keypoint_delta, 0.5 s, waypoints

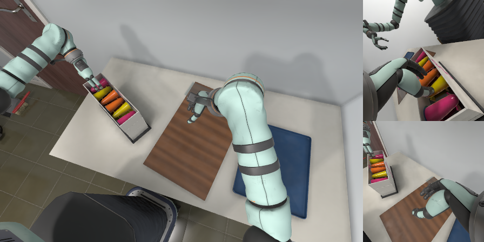R 6 438 226, -51 83 -22, 10 31 94, 37, tips 13 15 105, 18 65 106, 3 64 105. L -390 557 431, 6 100 -8, -72 10 69, 33, tips 12 -17 105, 18 -62 105, 3 -62 106. Base. Camera 760, -4 91 42, 100 5 0

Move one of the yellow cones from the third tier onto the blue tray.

R500500500t500500500i500500500m500500500 L501543498496501504503500498t500500500i500500500m500500500 B500500500
